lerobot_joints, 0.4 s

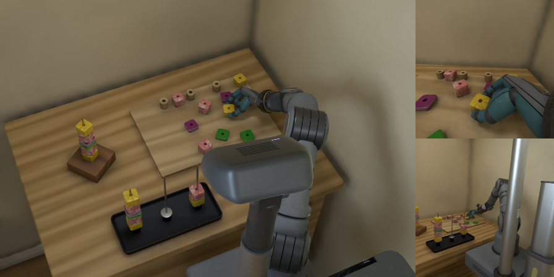R joints 39 43 8 91 74 44 -61, 577 -126 30, 16 69 -71, 97 -23 0, 18, tips 13 18 105, 13 60 106, 6 37 61. Torso joints 455. Base. Camera -440 434 1368, 56 -27 -79, -41 -91 2
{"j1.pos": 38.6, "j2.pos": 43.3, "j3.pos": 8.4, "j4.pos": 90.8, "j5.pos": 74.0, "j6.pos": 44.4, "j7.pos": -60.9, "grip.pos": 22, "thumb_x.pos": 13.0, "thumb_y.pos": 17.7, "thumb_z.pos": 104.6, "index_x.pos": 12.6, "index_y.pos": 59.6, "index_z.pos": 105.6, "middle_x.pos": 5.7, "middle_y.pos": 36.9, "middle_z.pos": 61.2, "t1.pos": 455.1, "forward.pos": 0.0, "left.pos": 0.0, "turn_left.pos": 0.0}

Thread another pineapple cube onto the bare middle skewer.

{"j1.pos": 37.8, "j2.pos": 36.5, "j3.pos": 7.7, "j4.pos": 93.4, "j5.pos": 71.2, "j6.pos": 46.4, "j7.pos": -55.7, "grip.pos": 3, "thumb_x.pos": 13.0, "thumb_y.pos": 26.1, "thumb_z.pos": 102.6, "index_x.pos": 13.7, "index_y.pos": 50.3, "index_z.pos": 103.5, "middle_x.pos": 5.7, "middle_y.pos": 36.9, "middle_z.pos": 56.8, "t1.pos": 455.2, "forward.pos": -0.1, "left.pos": 0.0, "turn_left.pos": 0.0}
